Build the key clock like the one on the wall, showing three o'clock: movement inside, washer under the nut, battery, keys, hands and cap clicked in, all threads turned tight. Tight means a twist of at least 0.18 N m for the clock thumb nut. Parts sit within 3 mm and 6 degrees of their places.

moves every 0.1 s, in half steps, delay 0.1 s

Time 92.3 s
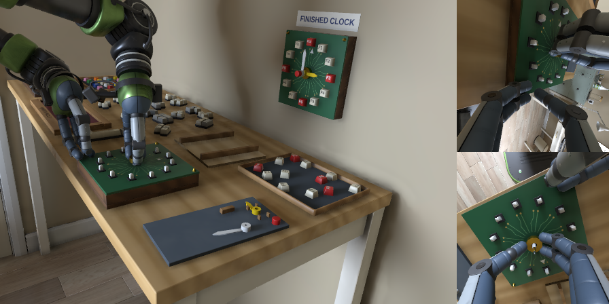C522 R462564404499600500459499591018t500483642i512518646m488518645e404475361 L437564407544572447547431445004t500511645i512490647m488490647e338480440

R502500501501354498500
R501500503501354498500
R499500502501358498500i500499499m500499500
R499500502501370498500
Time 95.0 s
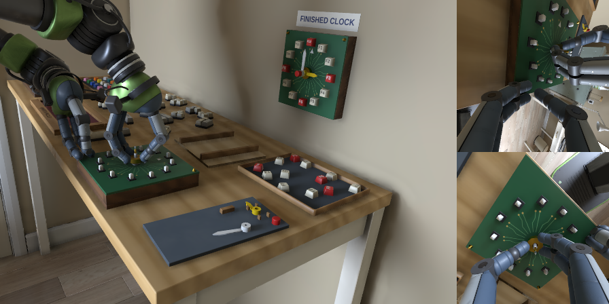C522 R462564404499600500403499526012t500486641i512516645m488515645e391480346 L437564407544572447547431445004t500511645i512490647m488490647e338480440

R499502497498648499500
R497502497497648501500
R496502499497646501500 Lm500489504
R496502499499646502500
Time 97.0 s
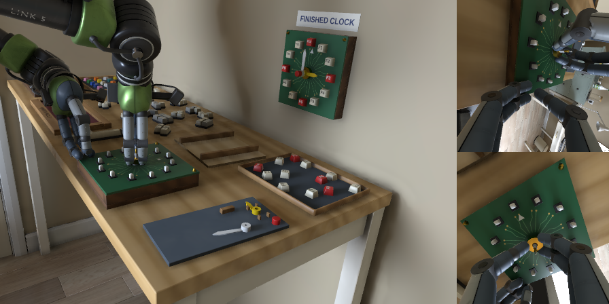C522 R462564405499600498512498401012t500486641i512516645m488515645e397479346 L437564407544572447547431445003t500511645i512490647m488491646e339480440

R503502497501618496500 Li500492502
R503502497503600497500
R503502499503566497500
Lm500488503
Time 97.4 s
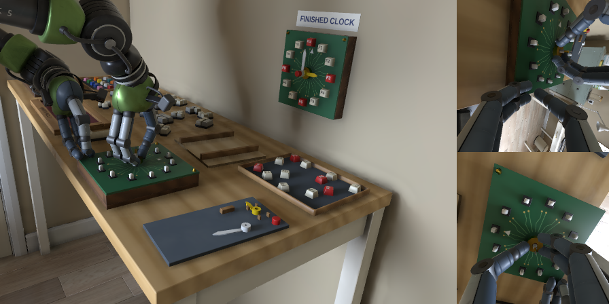C522 R462565405499600499446499416012t500486641i512516645m488515645e389480341 L437564407544572447547431445003t500511645i512490646m488491646e339480440

R501502498501510498500
hold
Rt500524488i500474487m500474487
Rt500523488i500474488m500475488
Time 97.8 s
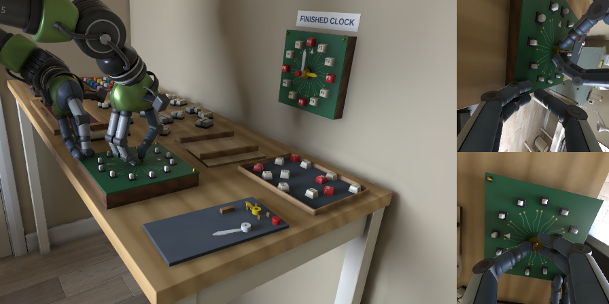C522 R462564405500600500439500421008t500491639i512516645m488515645e387480340 L437564407544572447546431445004t500511645i512490646m488490646e339480440

R500500500500500500500
hold
Lm500489503
R502502501 Lm500489504
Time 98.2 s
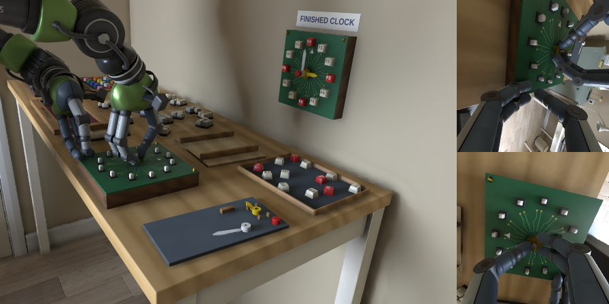C522 R462564405500600501439501421008t500490640i512515645m488515645e387480340 L437564407544572447546431445004t500511645i512490646m488490646e339480440

R500500500500500500500t500524486
hold
Li500493503
hold
Rt500523486i500478489m500480490
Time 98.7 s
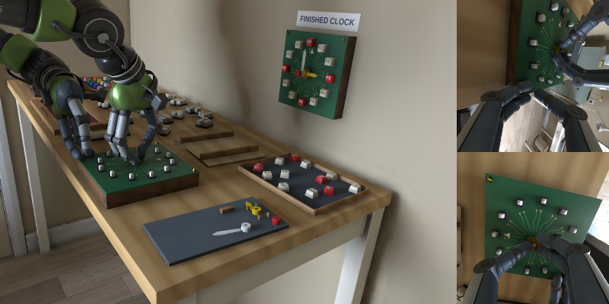C522 R462564405501600501439501421007t500490641i512514645m488514645e387480340 L437564407544572447547431445004t500511645i512490647m488490647e339480440

R502504501497490501500t500511495i500490496m500491496 Lm500489503
R500508500497476501500t500499500i500501500m500501500 L497512497
R500508500497448501500t500498500i500502500m500502500
R500508500499420502500t500496501i500502500m500502500
R498508499499396502500t500496501i500502500m500502500
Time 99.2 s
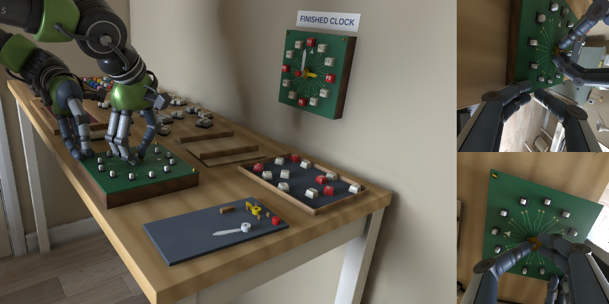C522 R462564405500600500449500414010t500490640i512516646m488516645e388480341 L437564407545572447546431445004t500511645i512490647m488490647e338480440

R498508499499376502500
R498508499500362500500t500496502 Li500493502m500489502
R498506499501354503500t500495503
R496506499501352503500t500494503
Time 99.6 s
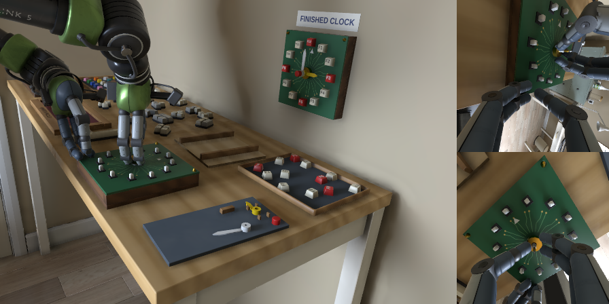C522 R462564405500600499513499401012t500489639i512518646m488518645e395479345 L437564407545572447546431445004t500511645i512490647m488490647e338480440

R497506497501352503500
R497508497499352502500t500493504
R497508497499352502500t500493504
R497508495499352502500t500492504
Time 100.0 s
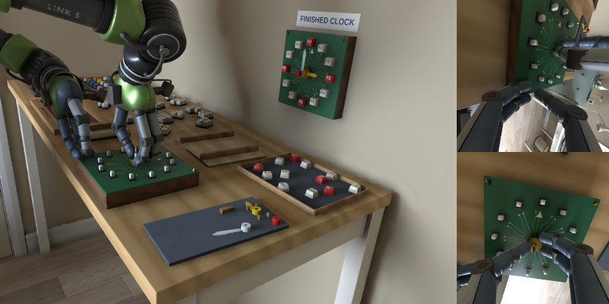C522 R461564405501600500584499446013t500488640i512518646m488518646e408476353 L437564407545572447546431445004t500511645i512490647m488490646e338480440

R497508495499352504500 Lm500489503
R497508495497352503500t500492504
R498510493497352501500 Li500492501
R498510493498352499500t500492504
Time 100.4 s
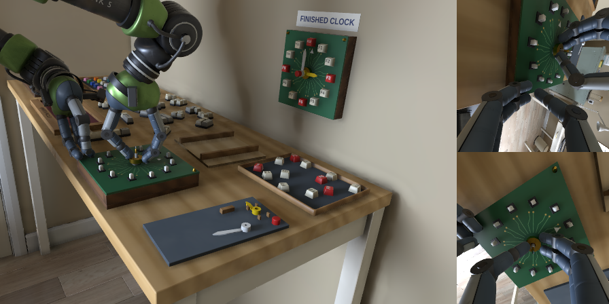C522 R462564405500600501596500529014t500487640i512518646m488518645e416471362 L437564407545572447546431445004t500511645i512490647m488490646e338480440

R498510493500352500500
R498510493498352499500
R501510492498352499500 Li500492503
R503512492498352499500 L499512497
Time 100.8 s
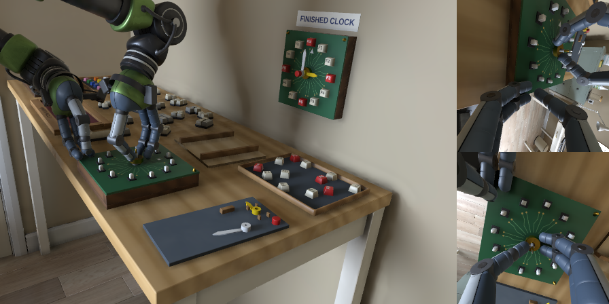C522 R462563405500600501540499592015t500486641i512518646m488518645e413471366 L437564407544572447546431445004t500511645i512490646m488490646e339480440

R502512494500352500500t500492504
R502512494500352500500
R503510497500350500500t500491504
R503512497500350500500
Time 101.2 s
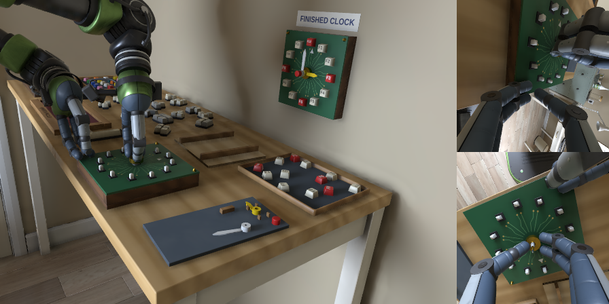C522 R462563404499600500456500590014t500487641i512518646m488518645e403476359 L437564407545572447546431445004t500511645i512490646m488490646e339480440

R503512499500350500500
R503510499502354501500 L499512496i500492503m500488504
R502500501503364499500t500501500
R500500500503374499500t500503499 Li500491503
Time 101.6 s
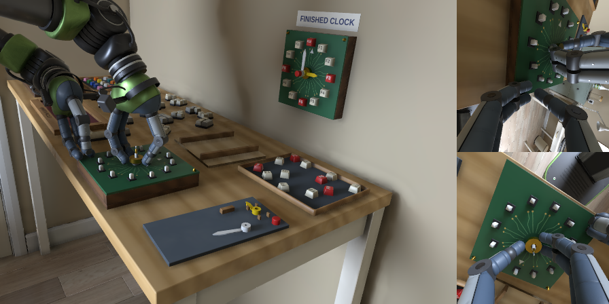C522 R462565404498600499403499524023t500479644i512518646m488518645e393479348 L437564407544572447546431445004t500511645i512490646m488490647e338480440

R502500501503404497500t500505498 L499512497i500492503m500489503
R504500501503442497500t500505498
Rt500505498
Rt500505498
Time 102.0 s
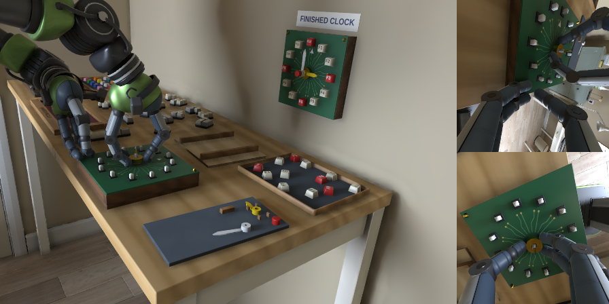C522 R462565405500600499407499464020t500482643i512519646m488518646e388480342 L437564407544572447546431445004t500511645i512490647m488490647e338480440

Rt500505497
Rt500505497i500498499m500498499 Lm500490503
R501500498t500505497
R501498498500506500500t500505500i500492498m500493498
R501498498500520500500t500517494i500482494m500482494
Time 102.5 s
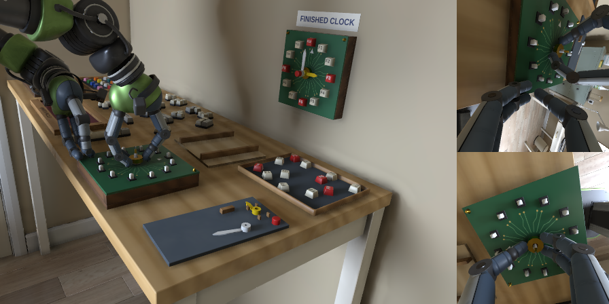C522 R462565405500600500408500461018t500484641i512520646m488519645e388480341 L437564407544572447547431445004t500511645i512490647m488490647e338480440

R501498498500544500500t500529485i500473488m500473488
R501498498500578500500t500529483
R501498496500608500500t500530482i500474488 Li500492502
R501498496500628500500t500527485i500476489m500478490
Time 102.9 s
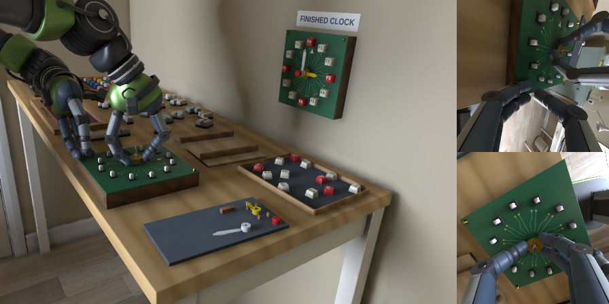C522 R462565404499600500403499476015t500484642i512517645m488516645e389480343 L437564407544572447546431445004t500511645i512490647m488490647e338480440

R499498496498640499500t500524488i500478491m500482492
R497498495498644499500t500520491i500482493m500485494
R497498495498646499500
R497498495498646499500
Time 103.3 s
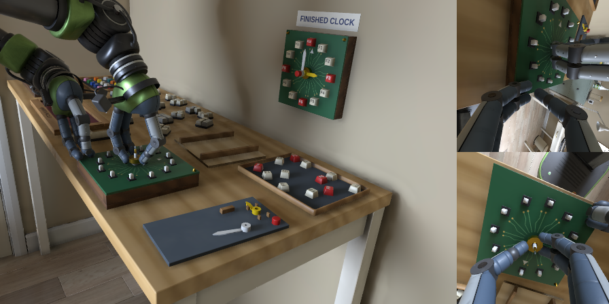C522 R462565404499600500418499558015t500485642i512517646m488515645e396478352 L437564407544572447547431445004t500511645i512490647m488490647e338480440

R497498497498648499500
R497498497497646501500
R496498499497646501500
R496498499499646502500t500522489i500480492m500483493
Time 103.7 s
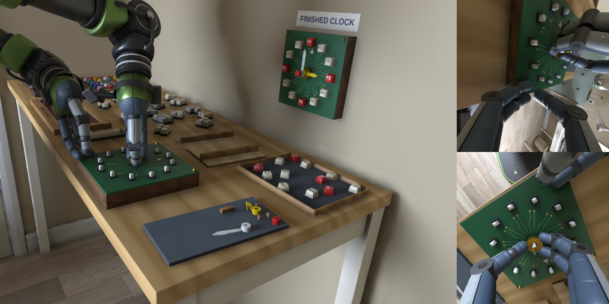C522 R462565404500600501492499600015t500484642i512517646m488515645e407474363 L437564407544572447547431445004t500511645i512490647m488490647e338480440

R496498501500646500500t500521490i500481493m500484494
R497498501500646500500t500524488i500479492m500482493 L497510497
R497498503499646502500t500527485i500476490m500479491
R499498504499646502500t500530482i500473487m500477489 Lm500490502
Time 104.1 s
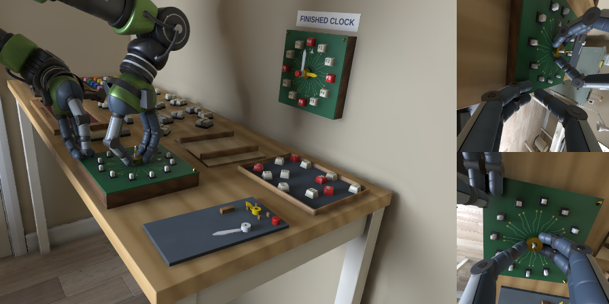C522 R461565404501600500570499571015t500484642i512517646m488515645e415470365 L437564407544572447547431445004t500511645i512490647m488490647e338480440

R499498504499646502500m500477489
R499498504500646500500
R501498504502646501500
R501498504502646501500t500527485i500476489m500480491
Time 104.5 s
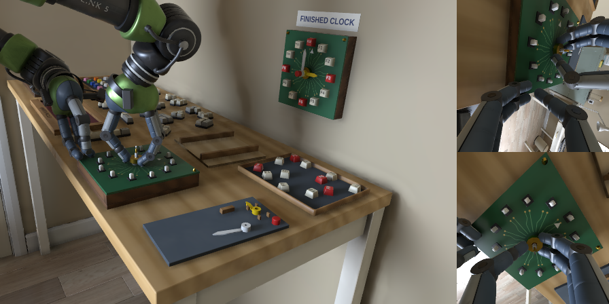C522 R461565404500600499600500493014t500485642i512517646m488515645e414473359 L437564407544572447546431445004t500511645i512490647m488490647e338480440

R503498503502646501500t500528484i500475489m500479490 L499512497
R503498503501646498500t500530482i500474487m500477489
R504498501501646498500
R504498501501646498500
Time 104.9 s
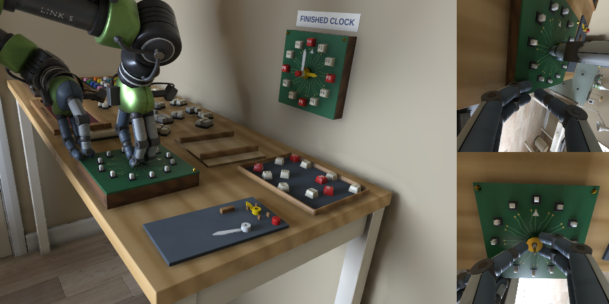C522 R461565405500600499559499419014t500485642i512517646m488515645e403477349 L437564407544572447546431445004t500511645i512490647m488490646e338480440

R506498500503644499500 Lm500490503
R504498499503630499500t500525487i500478491m500482492
R504498499503616499500t500524488i500479491m500483493
R503498499501596498500t500528484i500475489m500479490 Lm500491503
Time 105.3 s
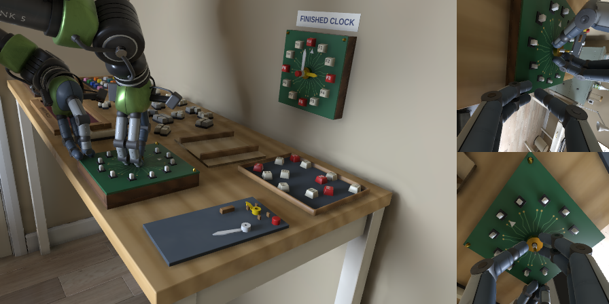C522 R462565405499600499479499402014t500485642i512517646m488515645e391480343 L437564407544572447546431445004t500511645i512490647m488490646e338480440

R503498499501562498500t500530482i500474488m500477489
Rt500529483
Rt500528484i500475489m500479490
Rt500529482i500473487m500477489 Lm500491503
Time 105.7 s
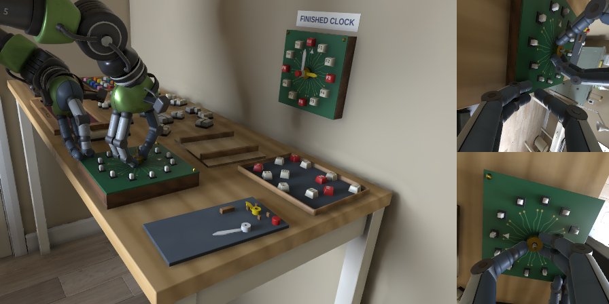C522 R462565405499600500440499420014t500485642i512517646m488515645e388480341 L437564407544572447546431445004t500511645i512490646m488490647e338480440

hold
R501498498500496500500t500520490i500482493m500485494
R501498498500484500500t500505498i500495499m500496499 Li500491503
R501498498500464500500t500499500i500501500m500501500
